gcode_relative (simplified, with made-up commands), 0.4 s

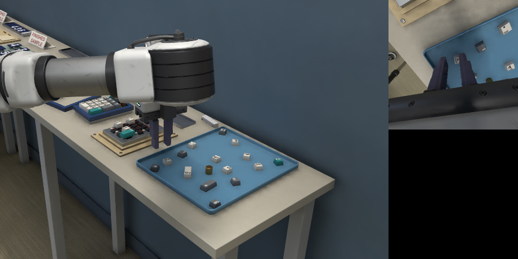R 641 109 57, 0 0 -100, 100 5 0, 21. Base. Camera 225 -798 593, 43 78 -45, 88 -47 3

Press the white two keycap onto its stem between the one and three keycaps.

G91 G1 X5.7 Y-14.4 Z-11.0 A0.3 B0.1 C-0.9 S21.1
